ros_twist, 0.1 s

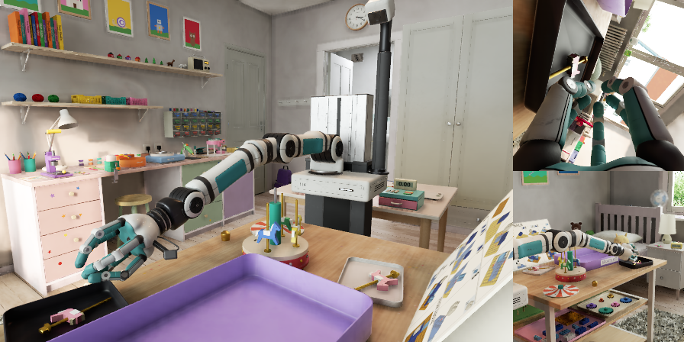R 1032 -53 86, 95 -5 -31, 22 -60 77, 25, tips 0 -21 147, 20 -6 146, 12 17 147, -12 17 147, -20 -6 147. Base. Camera 1311 545 362, -80 -58 -16, -58 81 -1

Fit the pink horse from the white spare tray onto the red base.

twist: {linear: {x: 0.004, y: 0.005, z: 0.107}, angular: {x: 0.00, y: 0.00, z: 0.00}}
gripper: {position: 0.025}
thumb: {thumb_x: 0.000, thumb_y: 0.000, thumb_z: 0.000}
index: {index_x: 0.000, index_y: 0.000, index_z: 0.000}
middle: {middle_x: 0.000, middle_y: 0.000, middle_z: 0.000}
ring: {ring_x: 0.000, ring_y: 0.000, ring_z: 0.000}
little: {little_x: 0.000, little_y: 0.000, little_z: 0.000}
cmd_vel: {linear: {x: 0.000, y: 0.000}, angular: {z: 0.00}}
